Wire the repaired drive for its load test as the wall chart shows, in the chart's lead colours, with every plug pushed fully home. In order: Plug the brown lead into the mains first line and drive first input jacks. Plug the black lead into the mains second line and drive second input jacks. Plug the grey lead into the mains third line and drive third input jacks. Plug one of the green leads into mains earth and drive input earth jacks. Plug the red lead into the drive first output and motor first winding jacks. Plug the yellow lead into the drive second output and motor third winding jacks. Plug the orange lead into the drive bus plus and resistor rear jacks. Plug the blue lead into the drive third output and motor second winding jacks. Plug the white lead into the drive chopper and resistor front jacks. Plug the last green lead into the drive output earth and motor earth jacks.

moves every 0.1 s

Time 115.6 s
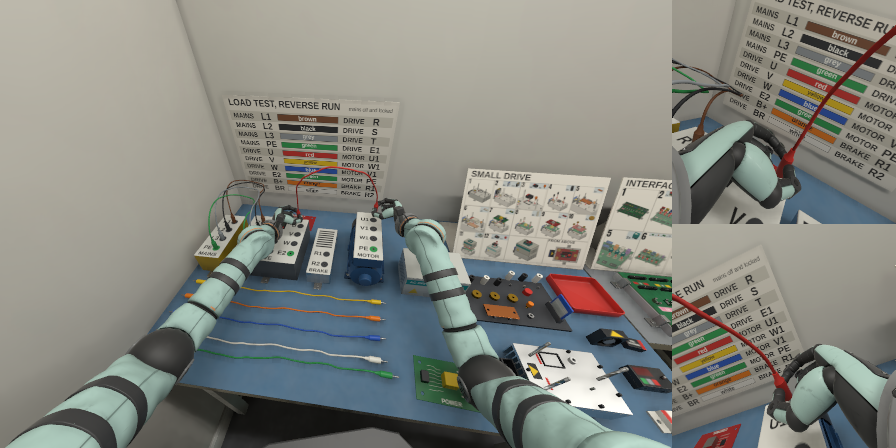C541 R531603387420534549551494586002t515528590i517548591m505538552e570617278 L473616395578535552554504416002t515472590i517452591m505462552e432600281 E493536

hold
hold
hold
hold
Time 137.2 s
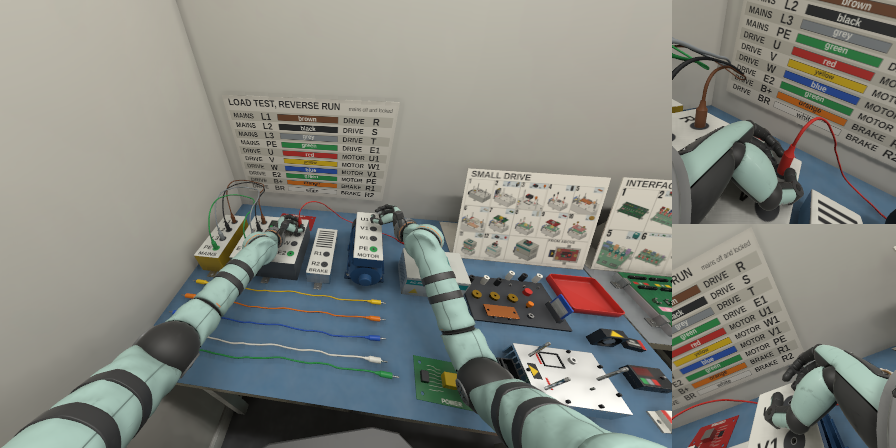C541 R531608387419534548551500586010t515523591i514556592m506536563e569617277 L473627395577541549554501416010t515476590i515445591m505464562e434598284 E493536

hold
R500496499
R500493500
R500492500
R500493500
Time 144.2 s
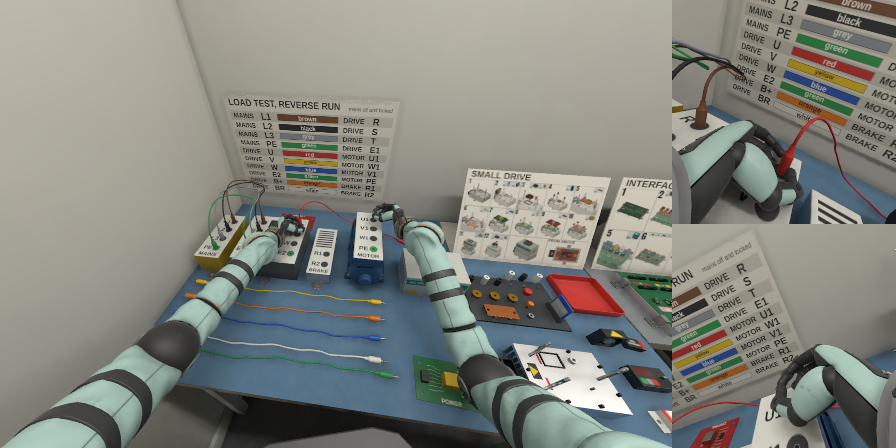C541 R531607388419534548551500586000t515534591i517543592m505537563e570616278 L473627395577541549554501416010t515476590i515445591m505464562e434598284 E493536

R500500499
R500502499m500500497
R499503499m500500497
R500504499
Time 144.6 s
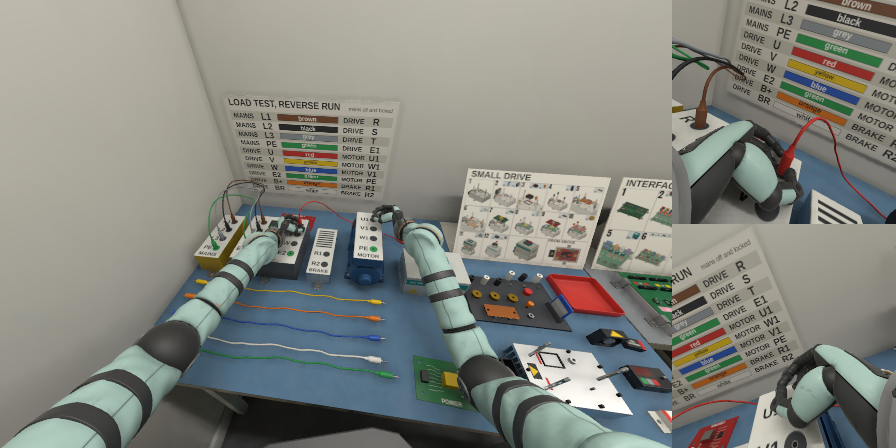C541 R531609388419534548551500586000t514534590i516542592m505537558e570617277 L473627395577541549554501416010t515476590i515445591m505464562e434598284 E493536

R500505500
R500505500
R500505500i500498499
Rt500502499
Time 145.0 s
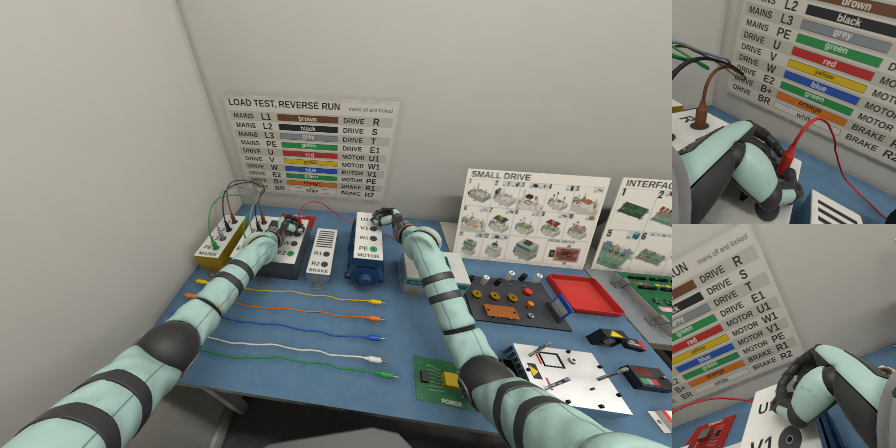C541 R531612388419534548551500586000t514534590i516542592m505537558e570617277 L473627395577541549554501416010t515476590i515445591m505464562e434598284 E493536

R500500499
hold
hold
hold
R499492497t501501499i501500499
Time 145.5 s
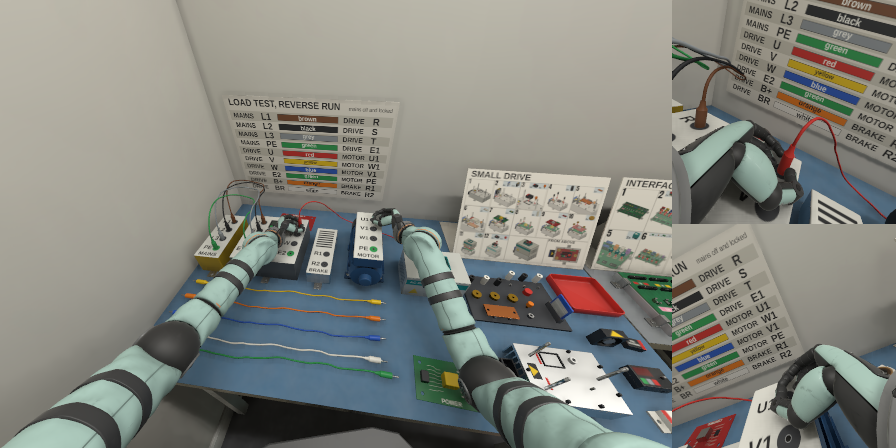C541 R531611388419534548551500586000t514533590i516542592m505537557e570617277 L473627395577541549554501416010t515476590i515445591m505464562e434598283 E493536

R499487496t500500499i500502499m500500502
R499490497t500493500i499509500m500500504
Rt500489501i498513500m500500505
hold
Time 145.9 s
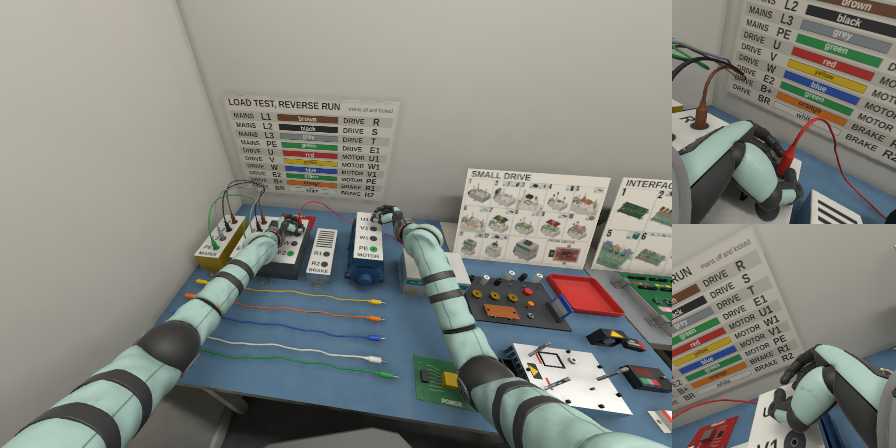C541 R531609388419534548551500586005t514527591i515552592m505537562e570617277 L473627395577541549554501416010t515476590i515445591m505464562e434598284 E493536

Rt500494500
hold
hold
hold
R507491502497500494500i500499500
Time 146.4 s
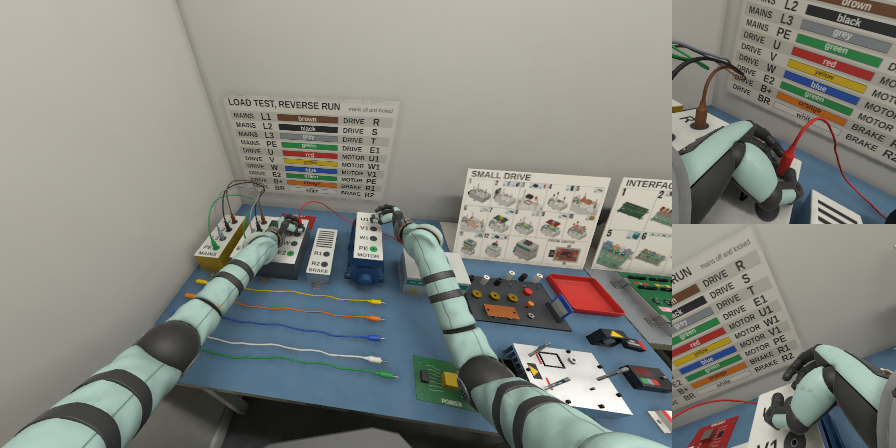C541 R531609388420536547551500586011t514523590i515556592m505537563e570617277 L473627395577541549554501416010t515476590i515445591m505464562e434598284 E493536

R516484506493501488500
R524484509489501483500
R531489511487501478500
R535503511486501476500
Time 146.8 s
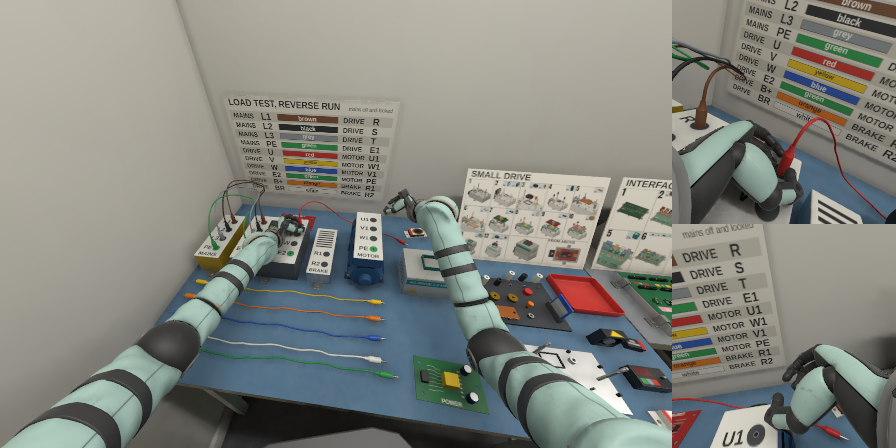C541 R544605392434564540552499585011t514523590i515555592m505537563e575609286 L473627395577541549554501416010t515476590i515445591m505464562e434598283 E493536

R535518511486501476500
R532534511486501476500
R527544509486502477500
R520545506488502482500
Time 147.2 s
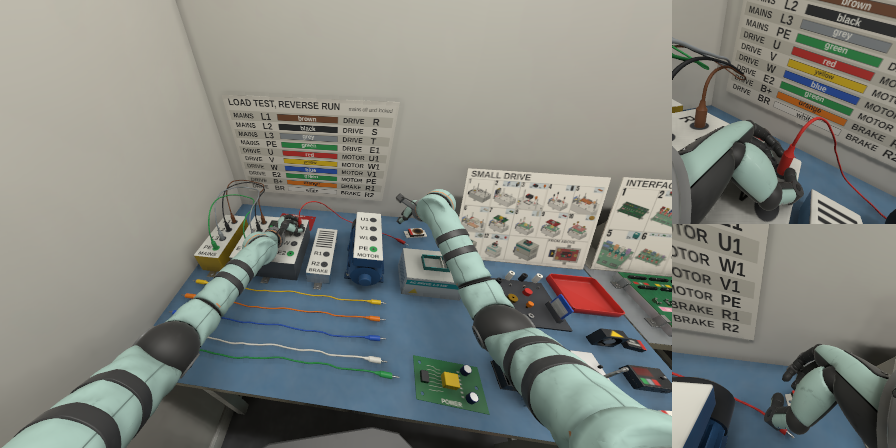C541 R558622397462589524553500585011t514523590i515555592m505537563e577601293 L473627395577541549554501416010t515476590i515445591m505464562e434598283 E493536

R513542504492501487500
R507533501496500492500
R503523499498500496500
R501511499
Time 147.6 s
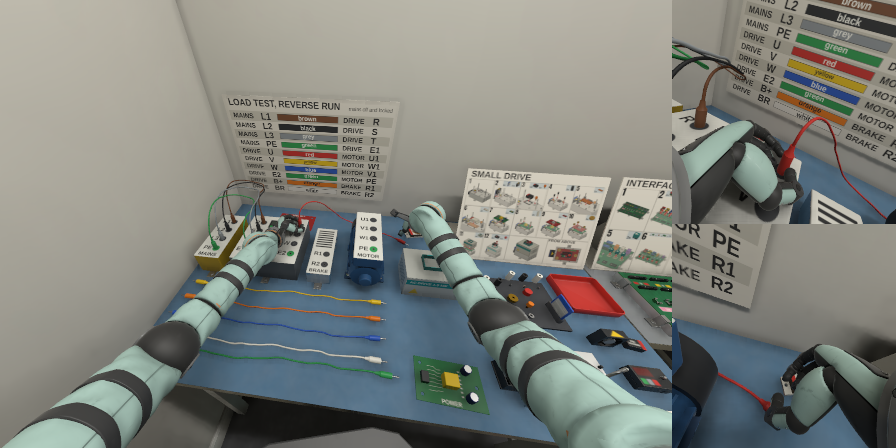C541 R562636397471594519554500584011t514523590i515555592m505537563e576599295 L473627395577541549554501416010t515476590i515445591m505464562e434598283 E493536

hold
R499498498
hold
hold
R499498499
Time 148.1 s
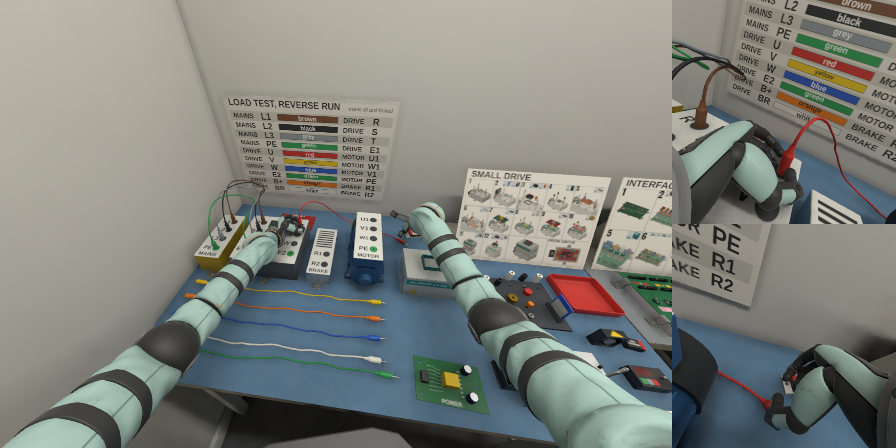C541 R562637397471594519554500584011t514523590i515555592m505537563e575599295 L473627395577541549554501416010t515476590i515445591m505464562e434598283 E493536

R499499499
R500503498499499499500
R500508497499498499500
R500514497499497498500
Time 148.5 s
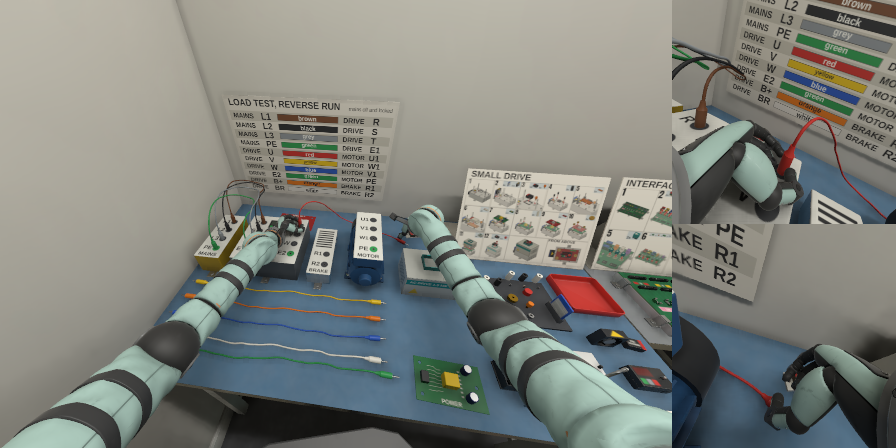C541 R562640397472595517552500586011t514523590i515555592m505537563e575599295 L473627395577541549554501416010t515476590i515445591m505464562e434598283 E493536

R501518496499496497500
R501517497499497498500
R501513497499498499500
R500509498
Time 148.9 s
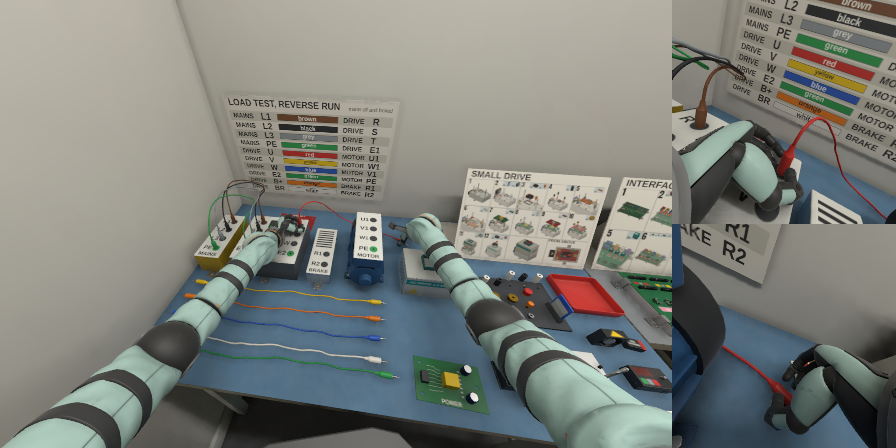C541 R562648396474595514548500588011t514523590i515555592m505537563e575599295 L473627395577541549554501416010t515476590i515445591m505464562e434598283 E493536

R499506498
R500504498
R500502499
hold
